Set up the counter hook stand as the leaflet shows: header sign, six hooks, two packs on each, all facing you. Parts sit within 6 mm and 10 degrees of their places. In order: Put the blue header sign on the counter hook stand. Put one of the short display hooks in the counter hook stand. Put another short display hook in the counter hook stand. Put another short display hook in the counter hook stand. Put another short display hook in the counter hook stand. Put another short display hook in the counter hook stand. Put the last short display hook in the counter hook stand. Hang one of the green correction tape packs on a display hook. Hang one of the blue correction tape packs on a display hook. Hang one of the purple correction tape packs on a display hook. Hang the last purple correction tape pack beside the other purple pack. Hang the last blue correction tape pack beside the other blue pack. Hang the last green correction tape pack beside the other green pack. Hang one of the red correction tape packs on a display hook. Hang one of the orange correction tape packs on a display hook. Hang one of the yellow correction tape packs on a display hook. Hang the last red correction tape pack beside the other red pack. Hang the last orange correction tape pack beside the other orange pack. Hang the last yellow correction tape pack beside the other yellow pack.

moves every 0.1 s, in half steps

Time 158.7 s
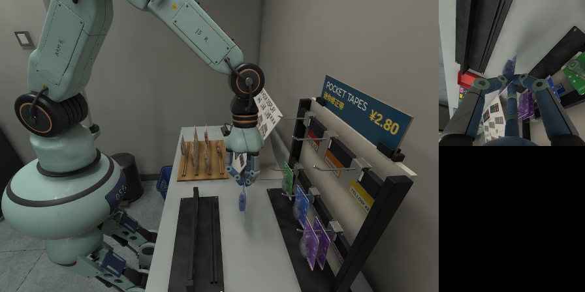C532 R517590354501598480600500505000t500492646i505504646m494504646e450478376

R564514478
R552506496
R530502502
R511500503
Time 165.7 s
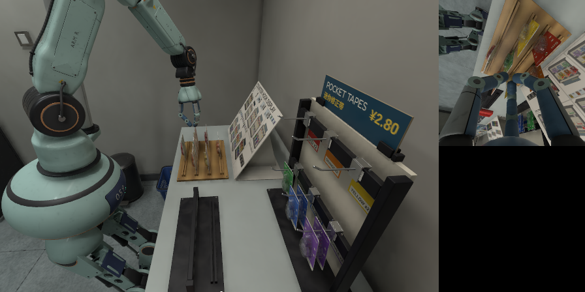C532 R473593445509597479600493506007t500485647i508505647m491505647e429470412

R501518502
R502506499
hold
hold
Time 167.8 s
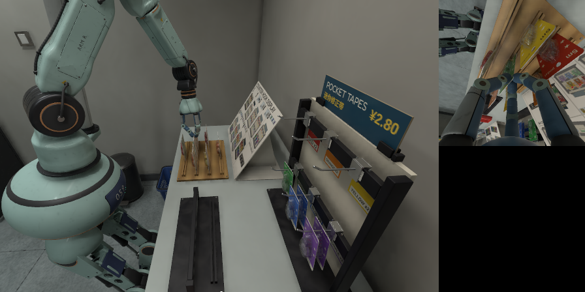C532 R474603443508598480600493506002t500490648i508505648m493505648e434474416

Rt500512493i486491490m513491490
Rt500517491i481489486m518489485
R500498500m517490487
R500490500t500515492m517489487
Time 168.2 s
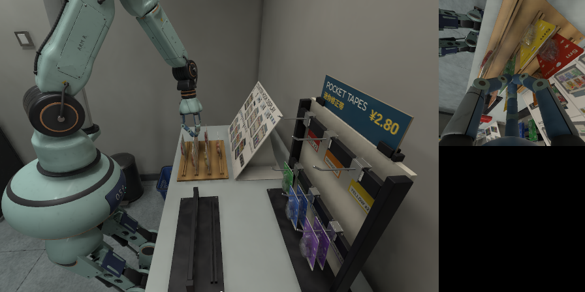C532 R474603443508598480600493506000t500492646i506504646m495504646e434474416

R498478501
R498460501
R500442500
R499420498
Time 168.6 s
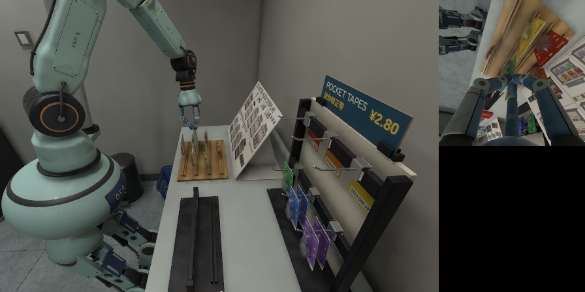C532 R473593443509598480600493506000t500492646i506504646m495504646e430471412

R499406498
R500402500
R502406496
R514430477
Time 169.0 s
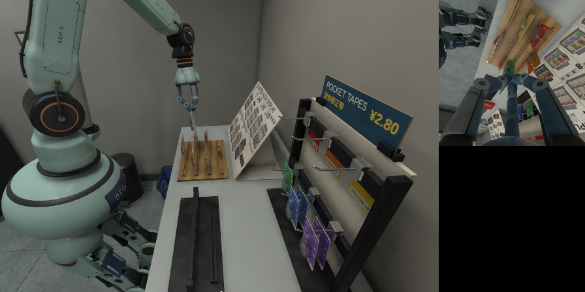C532 R473574443509598480600492506000t500492646i506504646m495504646e421464403

R529454456499500503500
R542480436
R551498420
R554504414498502501500
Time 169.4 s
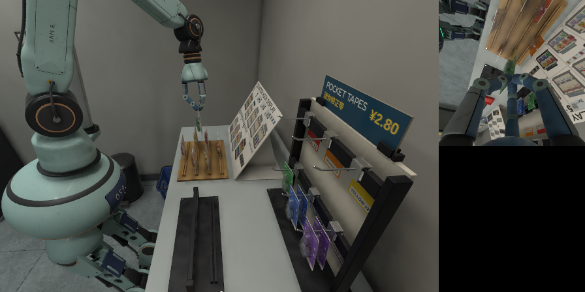C532 R483569427507598481600494506000t500492646i506504646m495504646e420462396

R556506413498502504500
R558510412
R558514412498500501500
R554522414498500501500
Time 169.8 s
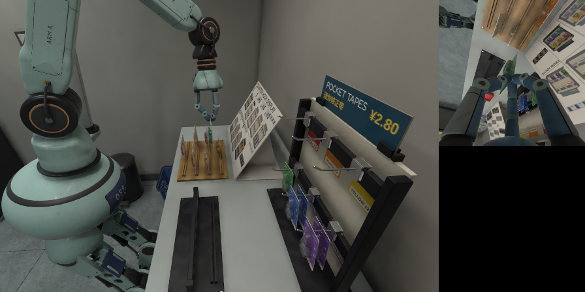C532 R495571408504598480600497505000t500492646i506504646m495504646e424463392

R554532414
R555540418498500501500
R550548421
R547556425498500501500
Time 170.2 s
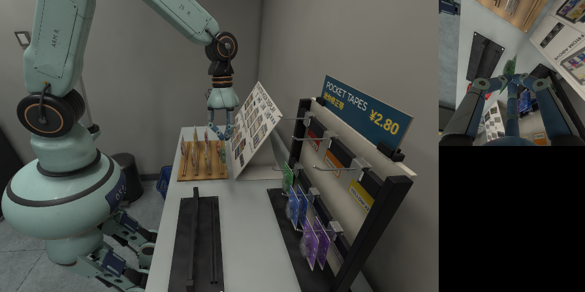C532 R506580390503598480600498505000t500492646i506504646m495504646e434468390

R548562430498500501500
R551560435498500501500
R556552443
R564538462497500499500
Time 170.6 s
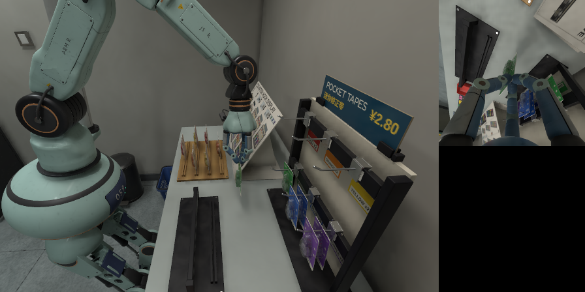C532 R517592377501598480600500505000t500492646i506504646m495504646e447476386

R567524482
R556512495
R539504502
R520500502
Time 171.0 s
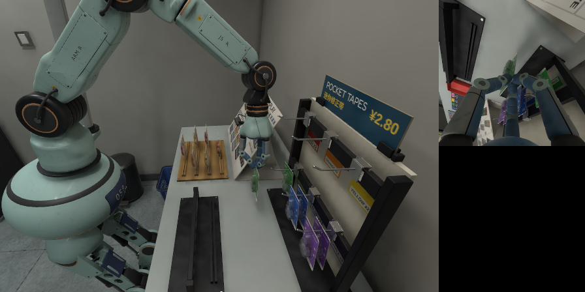C532 R528594375501598479600500505000t500492646i506504646m495504646e456483385

hold
hold
hold
R513496501499500503500
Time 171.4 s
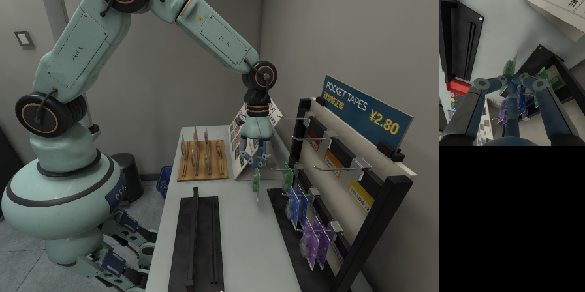C532 R528594375501598479600500505000t500492646i506504646m495504646e456484385

R525490503500502504500
R536488505500504507500
R540490503500504507500
R534496502
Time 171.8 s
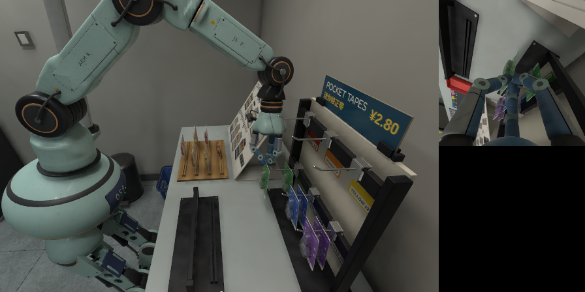C532 R536591376496598479600505503000t500492646i506504646m495504646e462490386

R523504502
R517508501499500498500
R515510502498500497500
R517510501500500496500
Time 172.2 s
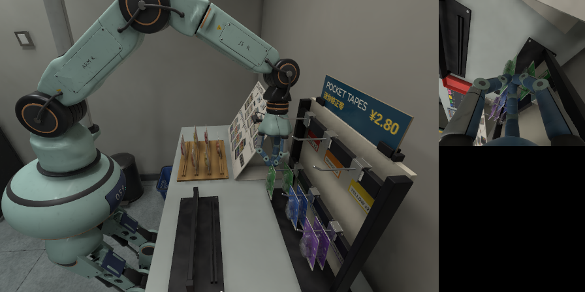C532 R540593376497598478600504503000t500492646i506504646m495504646e465493386

R515510502501500494500
R515506502502500492500
R515504502501500490500
R514502500501500487500
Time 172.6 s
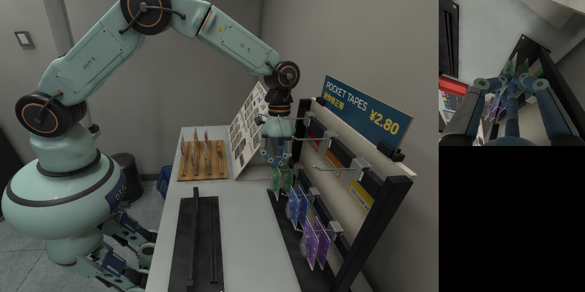C532 R544594377502598479600498503000t500492646i506504646m495504646e465494386

R513502501501500487500
R513500501500500488500
R512500500501500490500
hold
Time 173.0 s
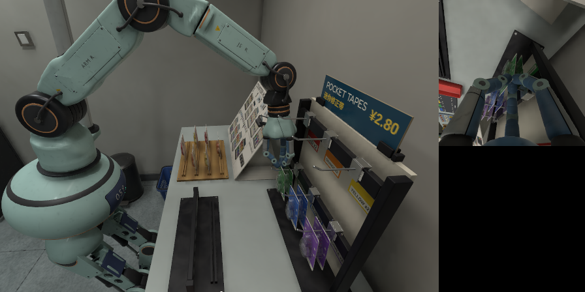C532 R547594377511597480599490502000t500492646i506504646m495504646e464493386

hold
R501500502
hold
hold
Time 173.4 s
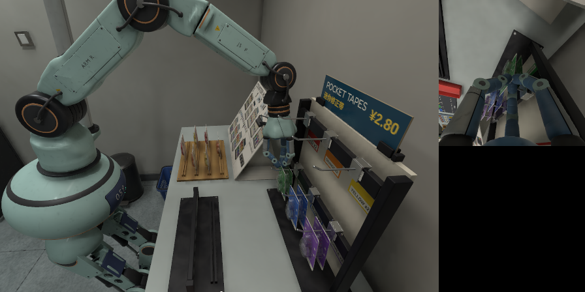C532 R547594377511597480599489502000t500492646i506504646m495504646e464493386

Rt500508495i490494494m509494493
Rt500495499i502501501m496501501
hold
Rt500495499
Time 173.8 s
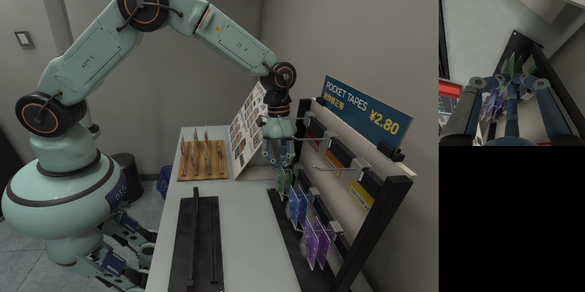C532 R547594377511597480599489502004t500487645i508505646m492505647e464493386

Rt500494499m499500500
Rt500497501i501500500
hold
Rt500501502
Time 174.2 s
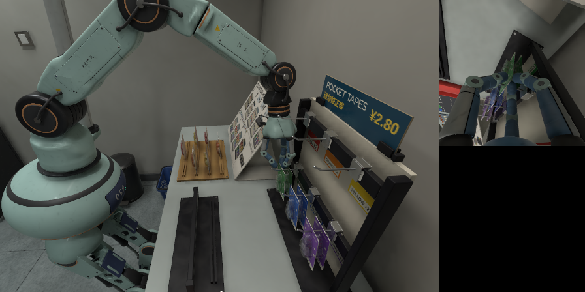C532 R547594377511597480599489502007t500484646i508505647m492505647e464493386

hold
hold
hold
hold
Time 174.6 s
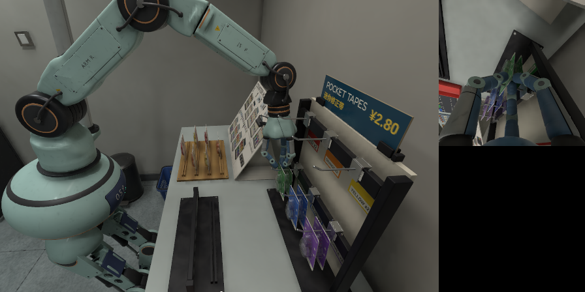C532 R547594377511597480599489502007t500485647i509505647m492505647e464493386

hold
R499490503
R498478508
R499474510
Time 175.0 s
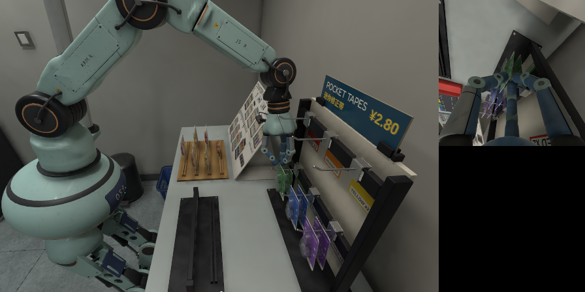C532 R547591378511597480599489502007t500485647i509505647m492505647e463491386

R498480508
R493488504
R486496500
R462498496498498501500
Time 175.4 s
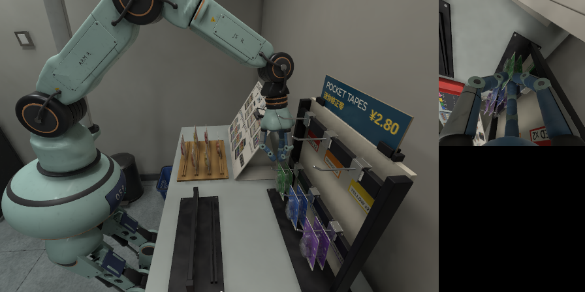C532 R544589379511597480599489503007t500485647i509505647m492505647e461489387

R435498494499496503500
R412496496499496503500
R397496501499496503500
R397496524499496503500
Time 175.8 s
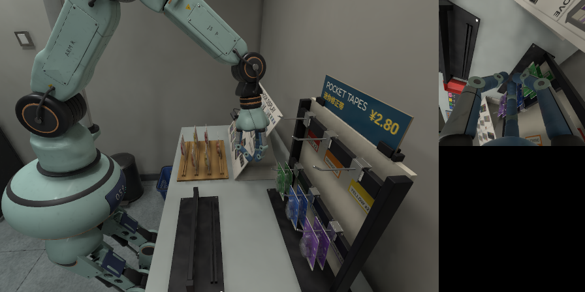C532 R524589379511597479599490506007t500485647i509505647m492505647e450478386

R403496549
R413496569
R421498578
R425498583502500503500
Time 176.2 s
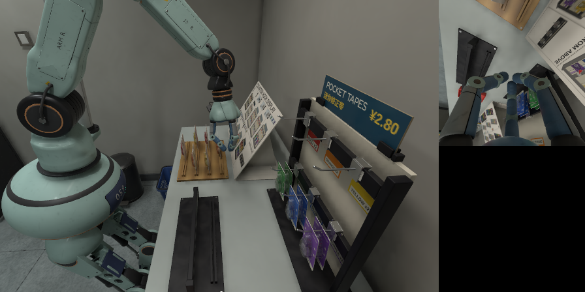C532 R506588394510597479599491507007t500485647i509505647m492505647e438470391

R425498583
R425496583
R423496584
R423498584
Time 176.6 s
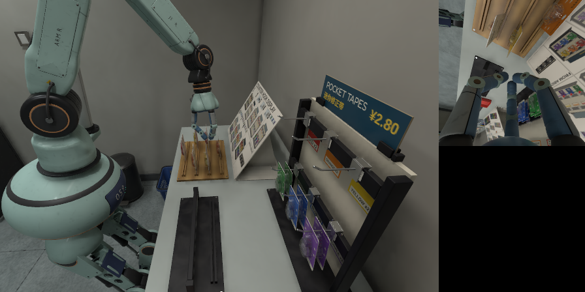C532 R491587410510597479599491507007t500485647i509505647m492505647e430466395

R426498585
R426498585
R424498586
R423498584
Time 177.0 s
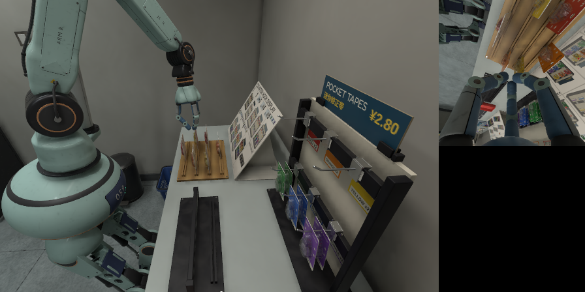C532 R473587430510597479599491507007t500485647i509505647m492505647e424465400

R426500582
R439516569
R454534555503502501500
R474540533
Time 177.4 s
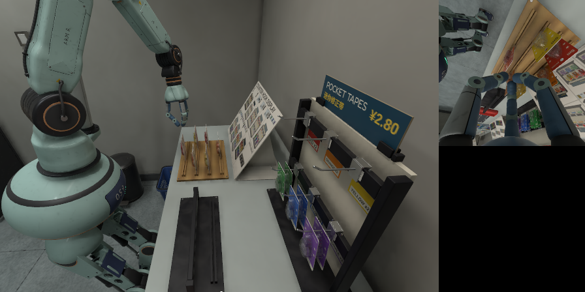C532 R461592444510597480599491506007t500485647i509505647m492505647e422466408

R489536512
R498522501
R502506499501500502500
R500500500
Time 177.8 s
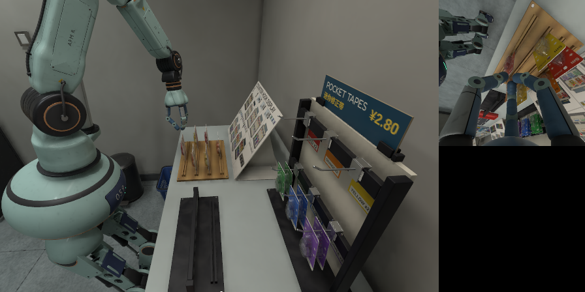C532 R460595444509598480599492506007t500485647i509505647m492505647e424468411

hold
hold
hold
R503510498t500498500i506504500m494504500
R504520495
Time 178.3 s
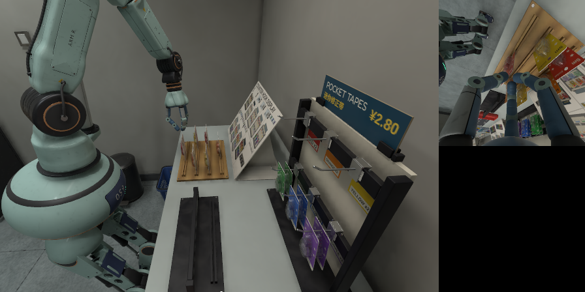C532 R460596444509598480599492506008t500484647i509505646m491505647e424468411

R503526493499500503500
R503528493
R504528495
R502522496m499500500
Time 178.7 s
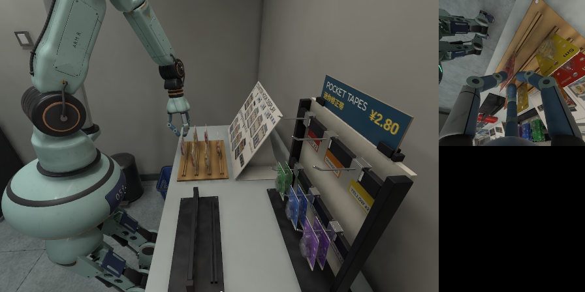C532 R461603443508598480600493506018t500483647i514509647m486509647e428471414

R501512497
hold
hold
Rt500506500i496497500m504498500
hold
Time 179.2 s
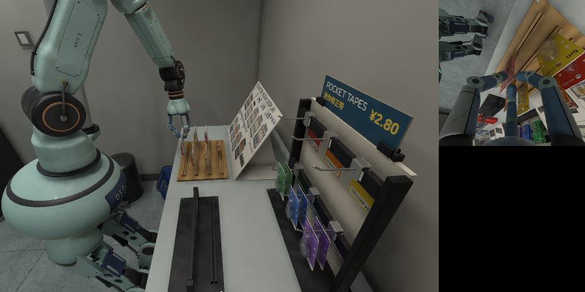C532 R461604442508598480600493506018t500483647i514509647m485508647e429471415

Rt500506500i496497500m504497500
Rt500506500i495497500m505497500
Rt500506500i495498500
Rt500504500i495497500m505497500
